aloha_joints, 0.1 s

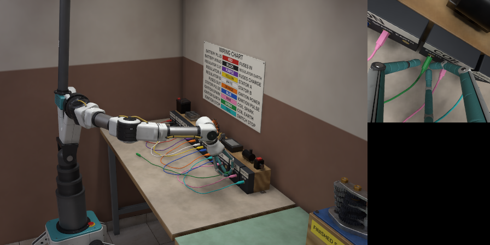R joints 113 79 -113 66 -81 59 -98, 636 -643 51, 43 -5 -90, -11 -99 0, 17, tips 0 -27 198, 7 4 200, -7 4 199. Torso joints 264. Base. Camera -430 -2183 997, 44 83 -34, 88 -47 0
[1.966, 1.375, -1.979, 1.160, -1.418, 1.027, -1.705, 0.10, 0.000, -0.027, 0.198, 0.007, 0.004, 0.200, -0.007, 0.004, 0.199, 0.264, 0.000, 0.000, 0.000]

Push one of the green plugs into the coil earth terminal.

[1.968, 1.377, -1.979, 1.163, -1.420, 1.029, -1.704, 0.09, 0.000, -0.026, 0.199, 0.007, 0.004, 0.200, -0.008, 0.004, 0.199, 0.264, 0.000, 0.000, 0.000]
